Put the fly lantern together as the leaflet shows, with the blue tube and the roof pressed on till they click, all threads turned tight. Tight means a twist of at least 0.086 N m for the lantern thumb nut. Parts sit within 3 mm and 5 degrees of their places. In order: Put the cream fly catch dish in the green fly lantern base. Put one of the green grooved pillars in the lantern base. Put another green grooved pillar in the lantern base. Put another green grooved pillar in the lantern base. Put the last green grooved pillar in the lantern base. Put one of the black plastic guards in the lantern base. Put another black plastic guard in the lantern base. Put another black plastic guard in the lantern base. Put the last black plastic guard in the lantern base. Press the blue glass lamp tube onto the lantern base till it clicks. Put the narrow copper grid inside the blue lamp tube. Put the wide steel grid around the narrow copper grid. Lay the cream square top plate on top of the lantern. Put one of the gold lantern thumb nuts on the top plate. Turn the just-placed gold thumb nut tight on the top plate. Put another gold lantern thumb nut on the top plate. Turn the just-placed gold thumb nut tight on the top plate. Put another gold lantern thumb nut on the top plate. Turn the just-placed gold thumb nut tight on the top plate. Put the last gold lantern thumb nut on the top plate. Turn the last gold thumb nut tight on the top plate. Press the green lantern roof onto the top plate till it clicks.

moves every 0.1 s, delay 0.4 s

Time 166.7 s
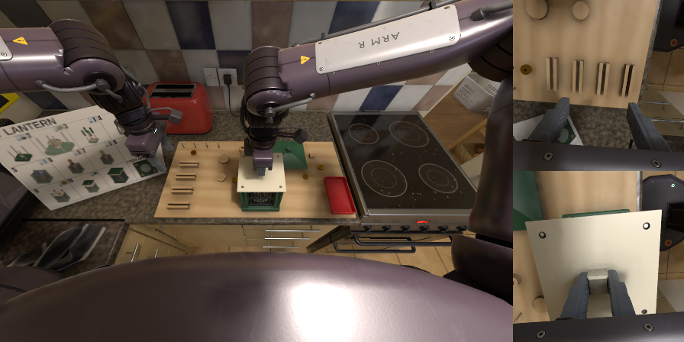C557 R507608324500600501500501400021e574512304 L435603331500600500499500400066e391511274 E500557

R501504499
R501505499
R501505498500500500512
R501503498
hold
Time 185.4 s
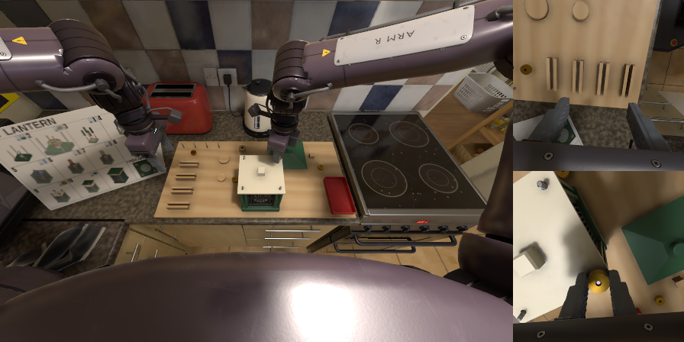C557 R521611338500600500548500588024e580512302 L435602331500600500499500400066e391511274 E500557

R501499499500553500500e499501501
R501499499500553500500
R501499499501553500500e498499500
R501499499500553500500e497498500
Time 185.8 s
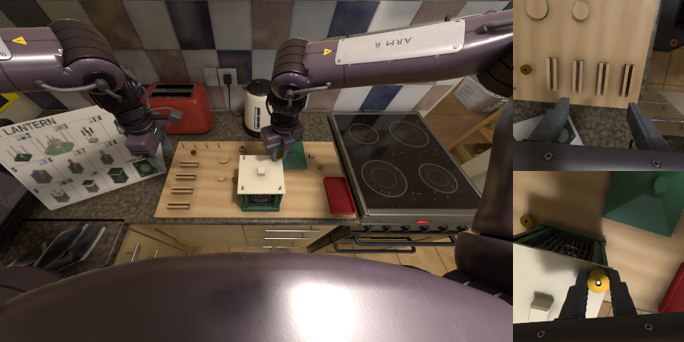C557 R521611338500600500597500526024e583517304 L435602331500600500499500400066e391511274 E500557

R501499499500552500500e498501501
R501499499500552500500e498500501
R501499499500553500500
R501499499500553500500e497498500
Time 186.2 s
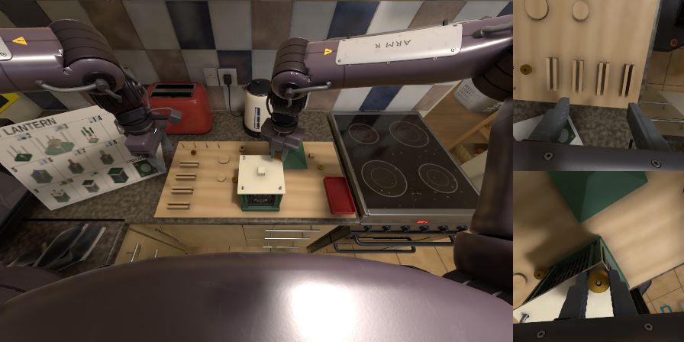C557 R521611338500600500585500448024e583518304 L435603331500600500499500400066e391511274 E500557

R501499499500553500500
R501499499500552499500e497500501
R501499499500552500500e497498500
R501499499501553500500e499501501
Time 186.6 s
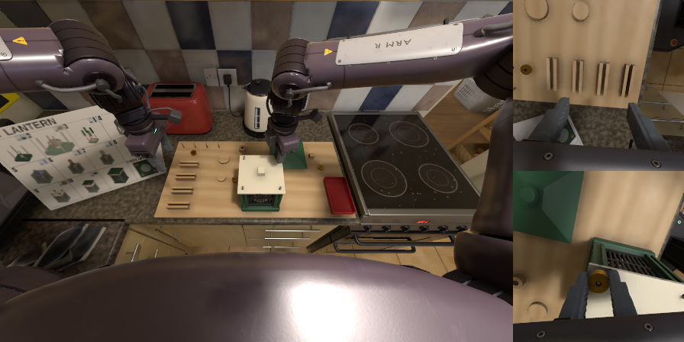C557 R521611338500600500521500402023e583518304 L435603331500600500499500400066e391511275 E500557

R501499499501553500500e498500501
R501499499500551500511
R501499499500544500500e500505502
R501499499500531500500
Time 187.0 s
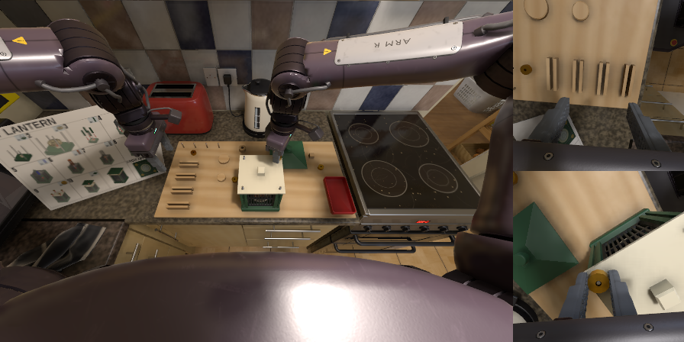C557 R521611338500600500445500417023e583517304 L435602331500600500499500400066e391511274 E500557

R501499498500505500500
R501500498500479500500
R501500498500461500500
R501500498500452500500e495490497
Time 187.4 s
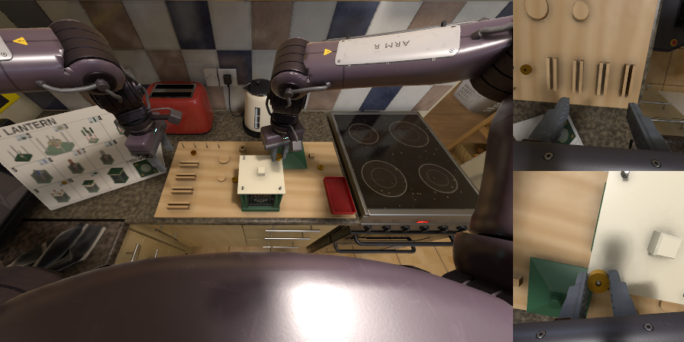C557 R521611338500600500403500477023e583519304 L435603331500600500499500400066e391511274 E500557

R502499499500448500500
R501499499500447500500
R501499499500447501500e493488496
R501499498500447500500
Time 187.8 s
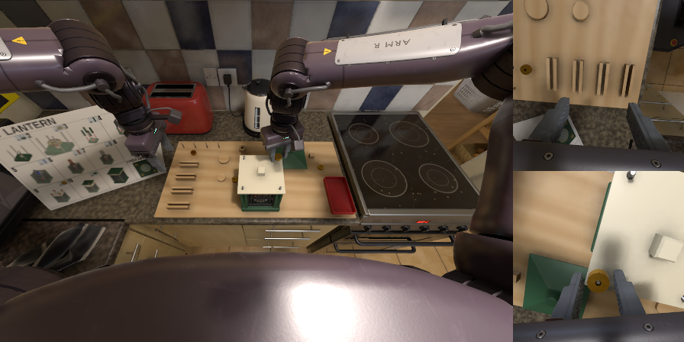C557 R521611338500600500410500457034e583518304 L435602331500600500499500400066e391511274 E500557

R501499498500448500500
R501500499500448500500e491489496
R502500499500447500500
R501499499500447500500
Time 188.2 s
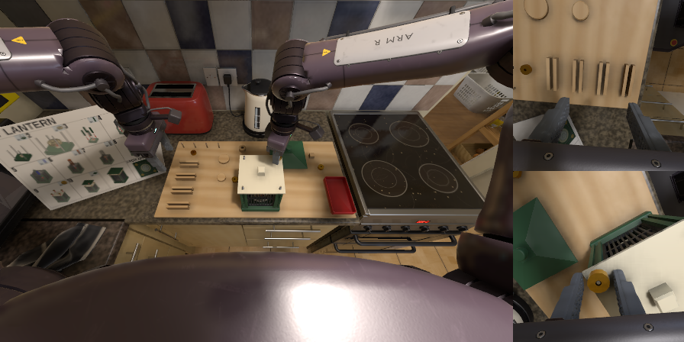C557 R521611338500600500468500405034e581512302 L435602331500600500499500400066e391511274 E500557

R501499499500448500500
R501499499500448500500e496497499
R501499498500447500500e501503502
R502500498500447501500
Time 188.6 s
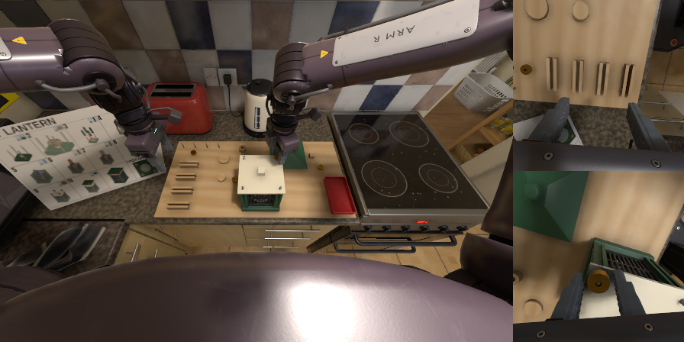C557 R521611338501600500547500412034e577507300 L435602331500600500499500400066e391511274 E500557

R502500499500448501500e499501501
R501499499500448500500e497502502
R500499499500448500500e498502502
R501499499500447500500e497500501
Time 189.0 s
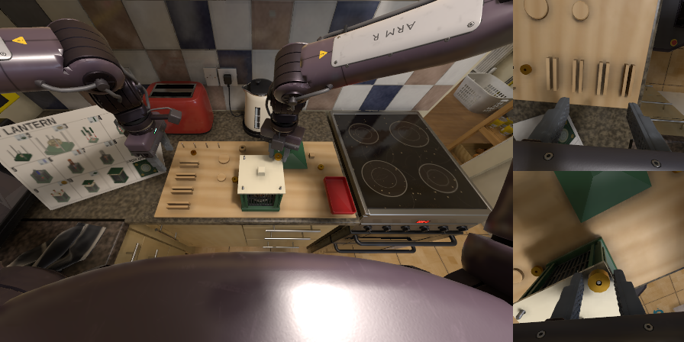C557 R521610338501600500596499473034e576505299 L435602331500600500499500400066e391511274 E500557

R501500499500447500500e498501501
R501500498500447500500e499503502
R501499498500447500500e499502502
R501499499500448500500e500502502
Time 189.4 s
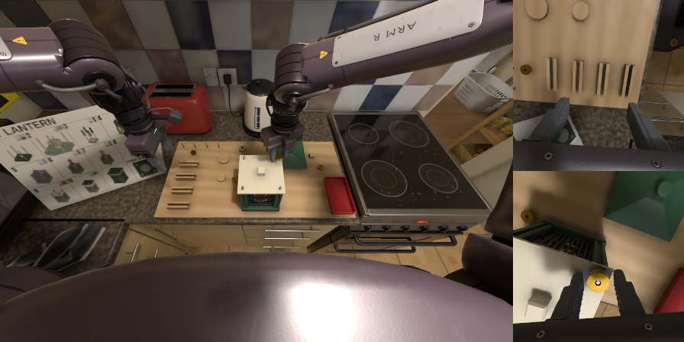C557 R521611338500600500587500550034e576505299 L435602331500600500499500400066e391511274 E500557

R501500499500448500500
R502500499500449500485e499501501
R501499499500456500500
R501499499499467500500
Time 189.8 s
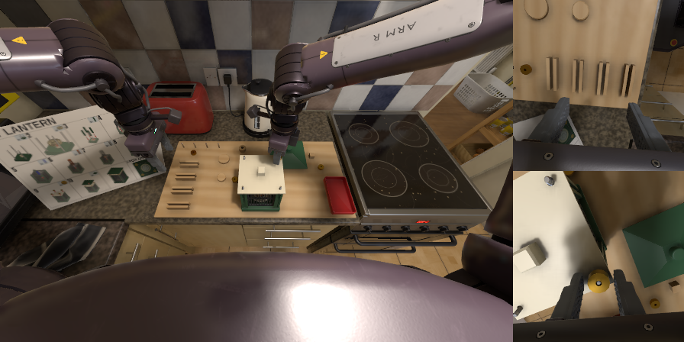C557 R521611338500600500523500597034e576505299 L435602331500600500499500400066e391511274 E500557

R501499498500481500500
hold
R501499499500499500492
hold
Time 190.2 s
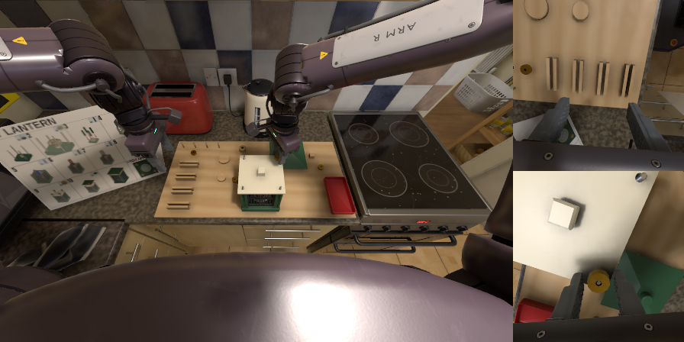C557 R521611338500600500451500587034e576504299 L435603331500600500499500400066e391511274 E500557

hold
R501499499500501500504
hold
hold
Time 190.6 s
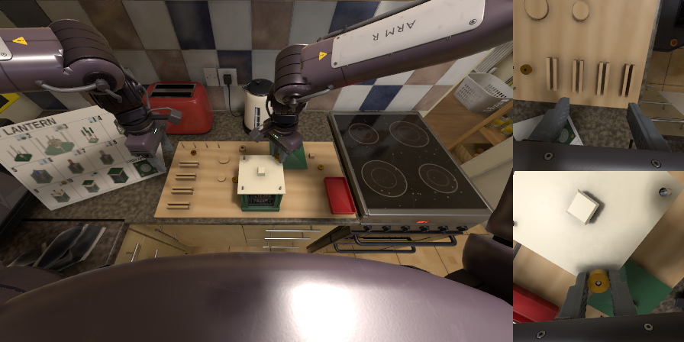C557 R521611338501600500437500578024e575503298 L435603331500600500499500400066e391511274 E500557

R501499499500513500500
R501499499500528500500
R501499499500540500500
R501499499500548500500
R501499499500552500500
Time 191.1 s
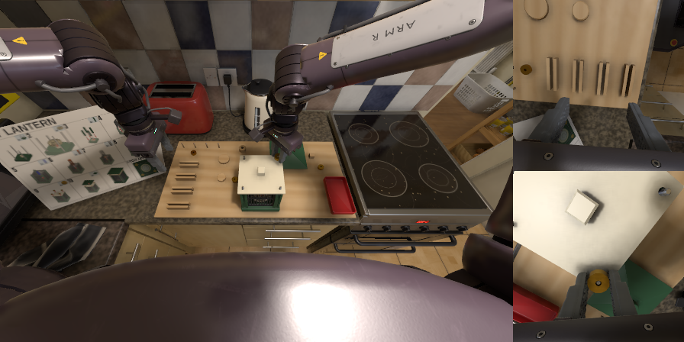C557 R521611338501600500438500578024e575503298 L435603331500600500499500400066e391511274 E500557

R501499499500553500500
R501499499500553500500
R501499499501552500500
R501499499501552500500e505511504
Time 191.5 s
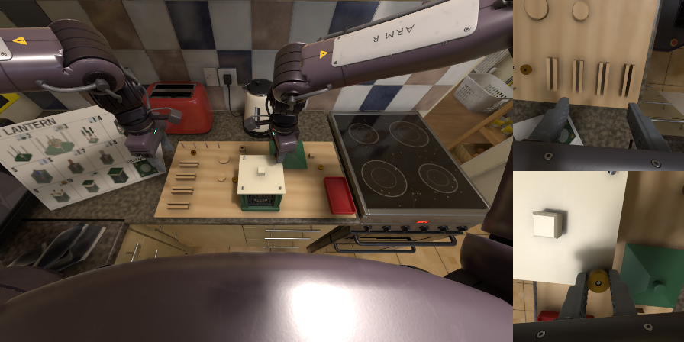C557 R521611338501600500490500599024e578508300 L435603331500600500499500400066e391511274 E500557

R501499499501553500500
R501499499501553500500
R501499499501552500500e502507503
R501499499500552500500e498498500
